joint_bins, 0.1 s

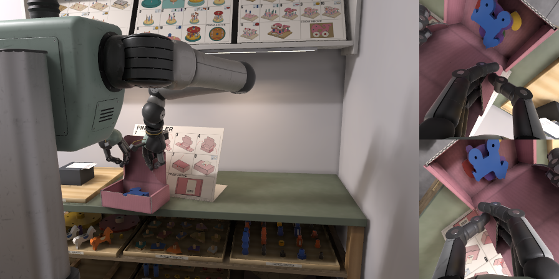R joints 82 31 -97 117 -69 -32 114, 510 -49 154, 38 18 -91, 49 79 36, 0, tips 0 -6 143, 23 -9 140, 0 8 148, -23 7 146. L joints 83 42 -98 115 -58 -22 87, 528 93 153, 32 -27 -91, -29 88 -37, 0, tips 0 7 143, 23 7 140, 0 -8 148, -23 -5 146. Torso joints 858. Base. Camera -631 -543 508, 95 23 -21, 24 -97 -2

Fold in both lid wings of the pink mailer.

130 132 127 127 133 138 104 0 128 127 128 128 129 128 128 129 128 128 129 128 130 130 127 124 129 138 106 0 128 128 128 128 127 128 128 127 128 128 127 128 128 128 128 128
